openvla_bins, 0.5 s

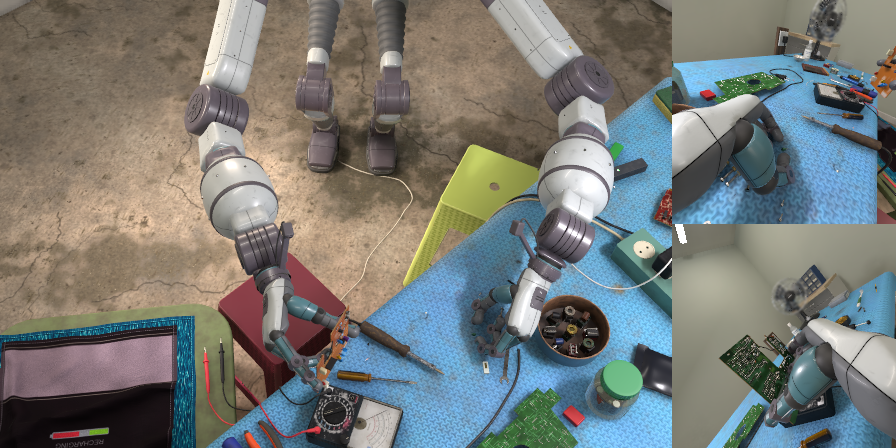R -9 225 1369, 83 54 -14, -50 62 -61, 72, tips 20 -7 154, 22 120 155, 7 51 138. L 269 210 1544, -67 45 59, -6 -83 56, 12, tips 24 -36 133, 26 -81 135, 9 -54 93. Camera 1397, 0 -56 -83

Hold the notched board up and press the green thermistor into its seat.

128 128 128 128 128 128 121 128 128 128 128 128 128 128 128 128 127 132 128 128 133 136 19 128 126 128 128 129 128 127 128 128
